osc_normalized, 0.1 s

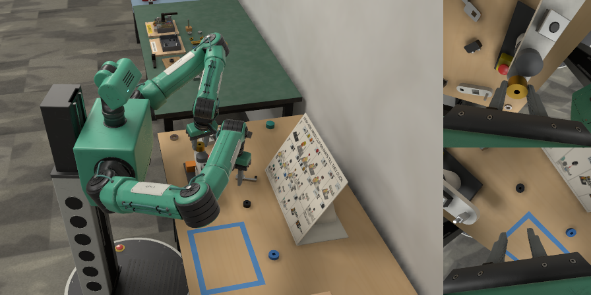R 468 -99 183, 0 0 -100, 94 -35 0, 38. L 331 141 154, -14 24 -96, -87 -49 0, 36. Base. Camera 497 -1443 1325, -4 80 -60, 100 5 -1

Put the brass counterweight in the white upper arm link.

[0.000, 0.000, 0.000, 0.000, 0.000, 0.000, 0.30, 0.000, 0.000, 0.000, 0.000, 0.000, 0.000, 1.00, 0.000, 0.000, 0.000]
